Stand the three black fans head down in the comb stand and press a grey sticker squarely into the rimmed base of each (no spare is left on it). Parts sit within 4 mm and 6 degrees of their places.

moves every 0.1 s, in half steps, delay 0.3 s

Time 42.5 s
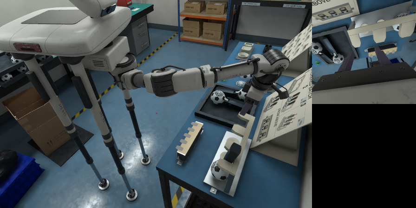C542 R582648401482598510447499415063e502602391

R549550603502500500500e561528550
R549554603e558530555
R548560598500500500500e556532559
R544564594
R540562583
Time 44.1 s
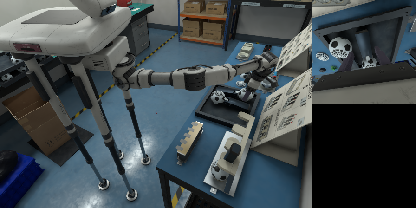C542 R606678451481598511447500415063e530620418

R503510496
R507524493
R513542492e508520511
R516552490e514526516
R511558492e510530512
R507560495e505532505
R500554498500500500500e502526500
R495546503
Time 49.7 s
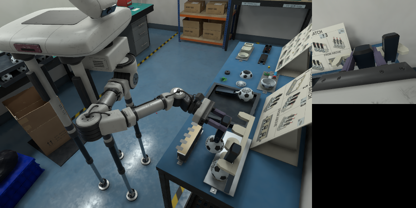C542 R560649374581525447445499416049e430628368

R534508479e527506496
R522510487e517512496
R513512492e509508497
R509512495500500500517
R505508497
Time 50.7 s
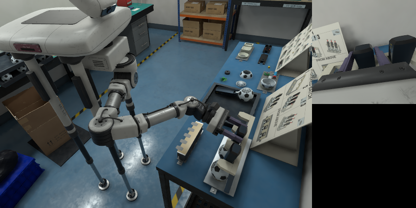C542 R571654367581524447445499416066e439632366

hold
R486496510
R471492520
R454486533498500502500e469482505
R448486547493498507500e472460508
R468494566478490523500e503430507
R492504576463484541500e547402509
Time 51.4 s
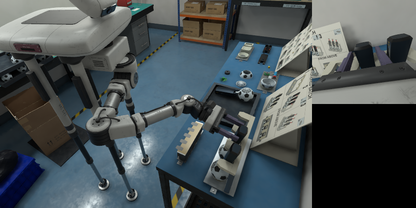C542 R567653369581524447445499416066e436632366

R507510576456480548500e569394515
R511512571456478548500e569434511
R512510569456476548500e570472507
R513510571458476548500e572486503
R515512573459474546500e578494506
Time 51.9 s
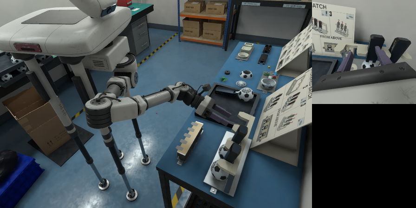C542 R562653389579535449465457417066e444610369

R516514577459470546500e583494511
R518514580461468545500e587494515
R520512582461468545500e594498520
R520514584461466545500e595502525
R521516586463464543500e596510531
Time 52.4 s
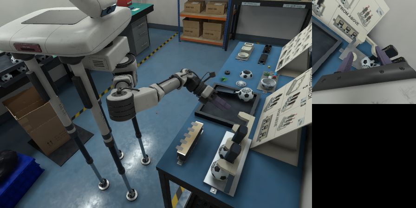C542 R566655407574548452506425435066e461608370

R521516586465462543500e591494540
R521518588465460543500e588496544
R521518588465458541500e585500550
R521520588468456540500
R523518587468456540500
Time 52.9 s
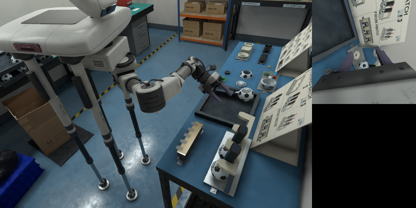C542 R572659430566561456554421472066e486607378

R521518586470454540500e572500560
R520520584470452538500e567520553
R520522582472450536500
R520522578474450537500
R518522578474450537500
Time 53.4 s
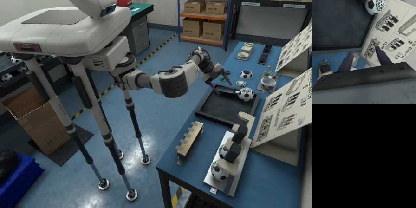C542 R578665454558572462581446522066e507606393

R518526580476448535500
R518528582479448533500
R518532580482452528500e541510565
R515534573486460522500e535512562
R510530554492476513500
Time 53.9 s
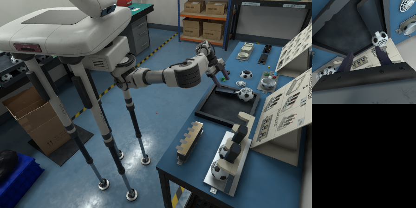C542 R583671475548582469572484567066e521608409

R507524533497488506500
R504512515
hold
R500500500
hold
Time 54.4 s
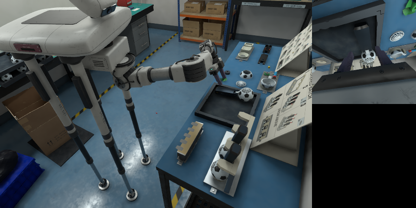C542 R586679490543586472554500584066e530612423

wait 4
R495510503
R491522507
R484540512
R482550513
R486558512e510524512
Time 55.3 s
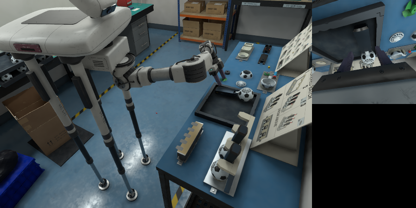C542 R586681491543586473554500584066e531614423

R495558505500502500500
R507552497
R513544492
R515532492
R511524492
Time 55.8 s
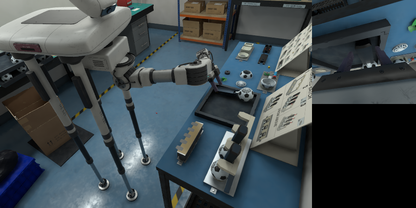C542 R584695492543586472555500584066e533621425

R507512495
hold
hold
R500500500500500500469
hold
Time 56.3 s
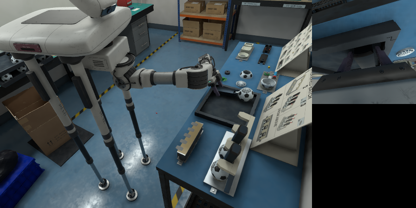C542 R586701491543586472555500584066e533624425

hold
hold
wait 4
R500484502
R498464500
R496438497500502498500e491462493
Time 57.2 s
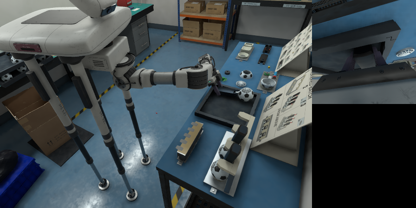C542 R586701491543586472555500584049e533624425

R495422493503508494500e487452490
R491412476510528485500e480456473
R489416456520546477500e472462457
R488428444524556473500e469470451
R491442442527558472500e469480451
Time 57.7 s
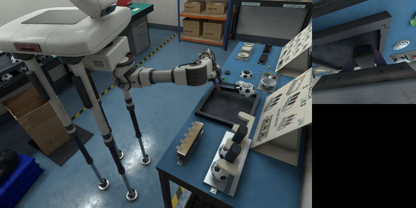C542 R585689490544586472557498582049e532617423

R493452442527558470500
R493456440527558468500
R492458436529558468500
R492458434531556468500
R493460430531554466500e456498445
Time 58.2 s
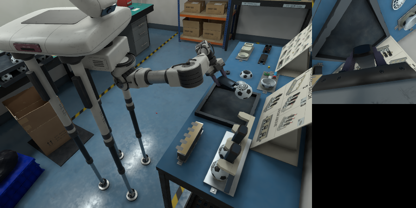C542 R582671477549581468584466543049e524611411

R493462428531554466500
R491464426531554466500
R490466422533552467500
R490468422534550465500
R490468422536550465500e443526447
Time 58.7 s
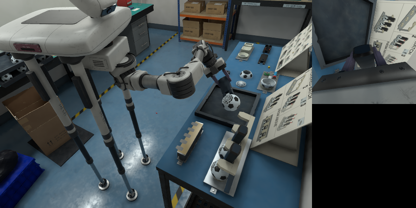C542 R580660459556575464576437484049e513611396

R490472422536550465500e443528451
R490474422536550463500e442532455
R489478424538548463500e442538459
R489478425538546463500
R489482427538544461500
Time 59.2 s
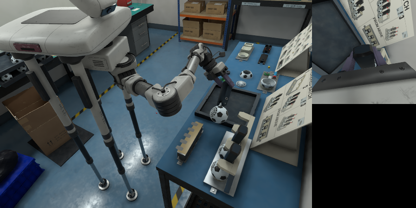C542 R577652438561569461534432435049e498618381

R489486429540544462500
R489488429540544462500
R487490425540542462500e444564481
R483498425538538465500e436562482
R479506428533530471500
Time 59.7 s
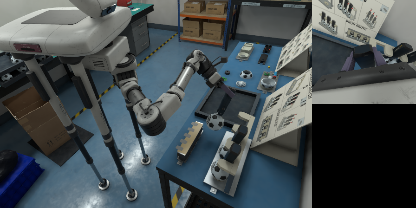C542 R574647418567561457480460411049e482632372

R480512444521520481500
R485514463509510491500
R493510483
hold
R500500500500500500500
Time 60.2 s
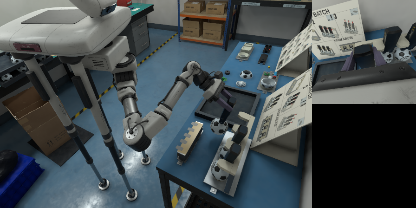C542 R569648398570555454446499416049e465651368

hold
hold
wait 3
R509504495
R522510487498500498500
R536514479499500496500e506508503
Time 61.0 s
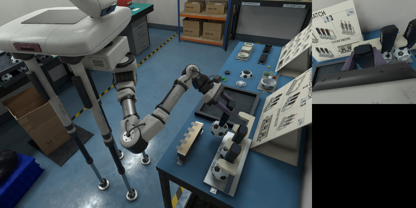C542 R568649397570555454445500416049e464651368

R542512474e508502501
R545510472e514500502
R542506474e516500502
R531508481
R520510487
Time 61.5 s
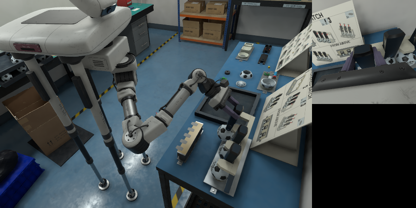C542 R576652392571553454445500416049e466652368

R513512492
R509512495500500500518
R505508497
hold
hold
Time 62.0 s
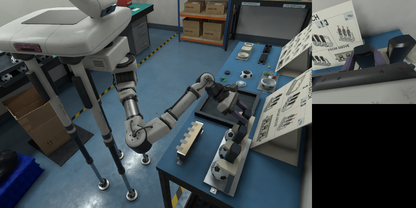C542 R583654387571553454445500416049e469653369

hold
hold
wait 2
R489492506
R478484515
R464474521e487486494
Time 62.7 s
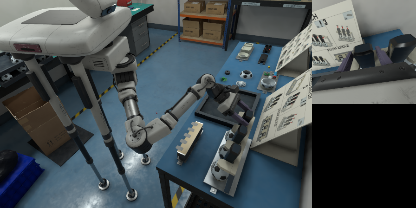C542 R583655387571553454445500416067e469654369

R454472525502500502500e485484494
R427488517508500515500e469484491
R402508503518500529488e453490491
R388526491524500540500e441498491
R383540484528500545476e427484491
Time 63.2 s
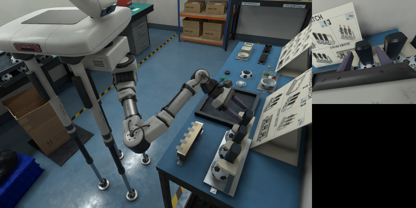C542 R576650391571553454445500416067e466652368

R382550480530500545500e408458492
R382552480528500545489e400456495
R384552480528500543500e400450503
R384554480528500543500e405456510
R385558482528500545500e413456513
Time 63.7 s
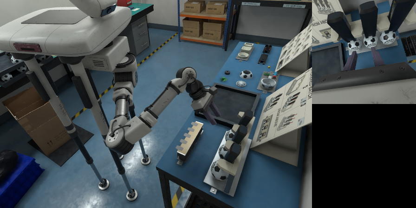C542 R548657390548582468445500416043e448647366

R391560487528500543500e427456515
R406558494523500536500e437464517
R423552498518500527500e453482515
R449542502511500518500e471506508
R471530504e483512505
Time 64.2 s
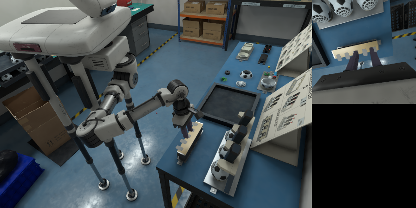C542 R515674385511599493445500416033e421634370

R488516502
hold
hold
R500500500
hold
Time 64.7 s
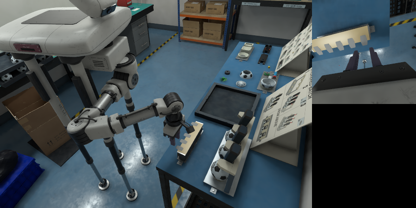C542 R505682385501600500446500416033e416636371

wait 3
R503512496
R505522493
R507530491
R507532493
R503528494
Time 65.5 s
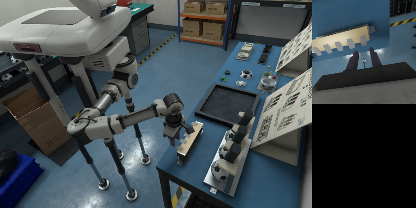C542 R505684385500600500445500416033e416636371

R500520498
R500510498
hold
hold
R500500500500500500497
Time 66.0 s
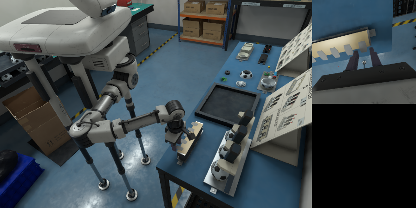C542 R506690383500600500445500416033e417640371

R500500500500500500496
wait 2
R500500500500500500497
hold
R500500500500500500497
hold
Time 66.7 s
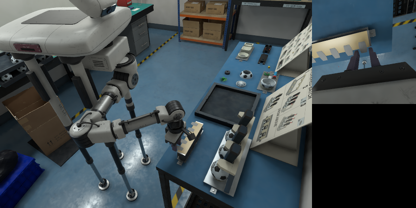C542 R506691383500600500445500416027e417640371

R500500500500500500497
hold
hold
hold
hold
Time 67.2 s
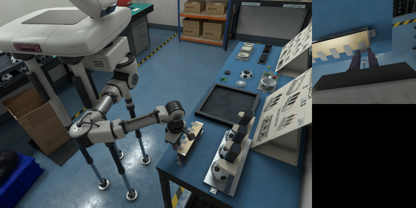C542 R506691383500600499445500416021e417640371

hold
R500486502
R502470500
R507454495500502500500
R514444488502508502500
R528430478501522504500e532444489
R539422470501538504500e542408492
R548418463501552506500e554406494
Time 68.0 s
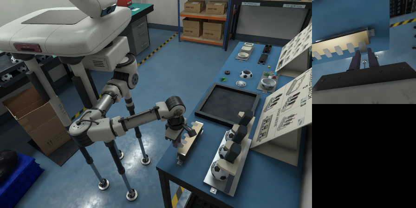C542 R507683383500600500444500417021e418638371

R555422458501560506500e565426496
R562426453501564508500e569436498
R564430451501564508500e577442502
R566434449499564508500e582450505
R569438448498566510500e588454509
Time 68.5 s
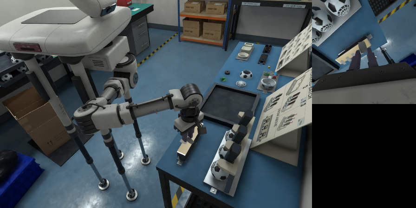C542 R521660372495600503412497452021e434615369

R571444446498566510500e593460514
R571450446497564510500e596466519
R569458448494564511500
R566466451494562511500
R564478453494554511500
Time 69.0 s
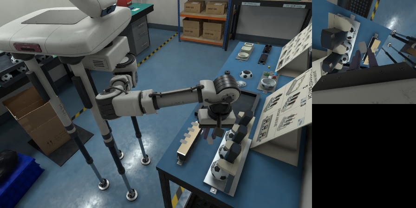C542 R537645360490599507401490505021e453605370

R559490456495542509500
R546502467495526505500
R530510478495512503500
R514508488
hold
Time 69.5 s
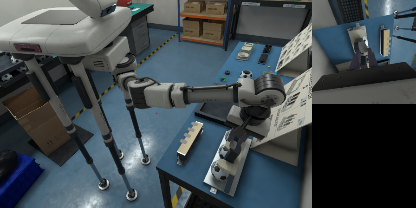C542 R555638347485598511417482552021e485603379

hold
hold
hold
hold
hold
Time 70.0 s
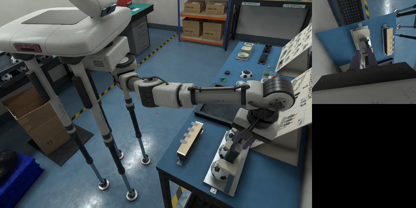C542 R557639346484598510418482554021e488604380

R504510511500500498500
R509522522502502498500
R508528526e487504492
R507528523
R502524514
R499520506500500498508
hold
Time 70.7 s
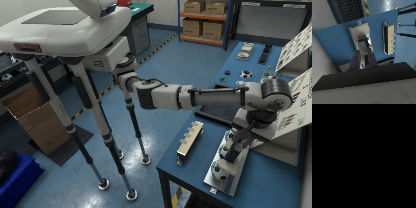C542 R558643349485598510418482554021e486605379

R498502500
hold
hold
hold
hold
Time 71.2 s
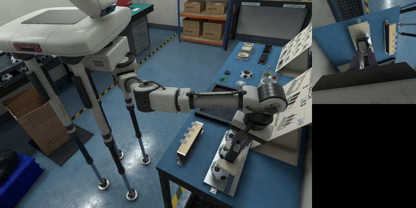C542 R558647351486598510418483554028e484606377

hold
R501490496500500500471
R501482492
R496486487
R490498484
R490508486
R493514493
